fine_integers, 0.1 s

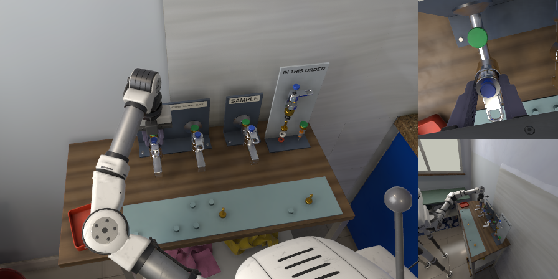R 788 69 126, 0 -1 -100, -16 -99 1, 30. Base. Camera 115 164 924, 60 -24 -76, -34 -94 3
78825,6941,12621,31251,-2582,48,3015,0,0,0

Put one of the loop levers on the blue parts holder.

78825,6941,13621,31249,-2587,46,105,-4,-1,0
